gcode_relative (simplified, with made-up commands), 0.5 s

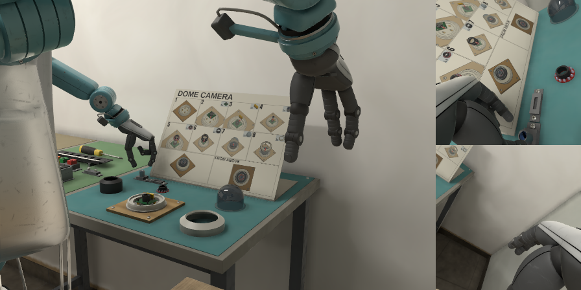R 313 -473 274, 0 0 -100, 100 0 0, 96, tips 15 -12 123, 21 106 124, 4 106 125. L 539 267 54, 0 0 -100, -85 53 0, 18, tips 15 -24 124, 15 -71 125, 7 -43 74. Base. Camera -136 -744 392, 68 69 -23, 71 -70 1

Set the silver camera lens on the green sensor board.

T2 G91 G1 X0.2 Y0.6 Z-24.8 A0.0 B0.0 C0.0 S9.5
T2 M100 (thumb) 0.4 -3.8 -0.5
T2 M100 (index) 0.6 3.8 -0.5
T2 M100 (middle) 0.0 -0.4 -1.1
